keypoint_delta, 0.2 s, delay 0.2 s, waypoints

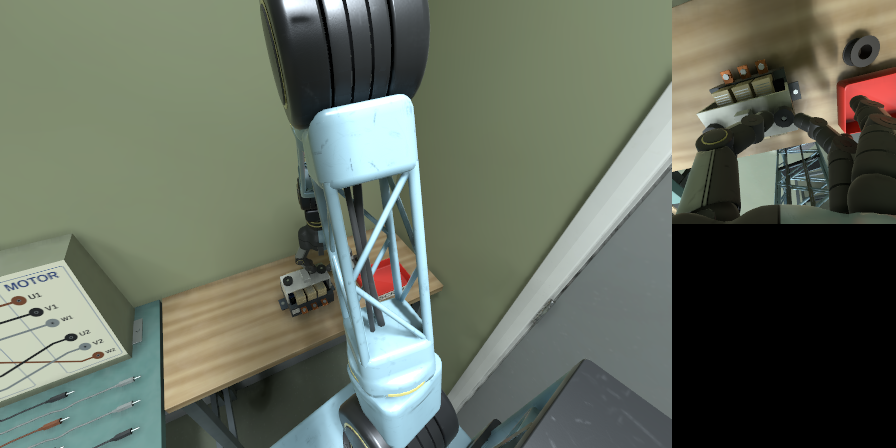R -44 678 574, 2 100 1, 99 -2 13, 26, tips 0 -26 175, 30 94 176, 0 23 178, -30 95 176. Camera 1648, 0 66 75, 100 0 0

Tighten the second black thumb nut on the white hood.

R499501502491500499511499503t500494500i500515492m500507499r500515492
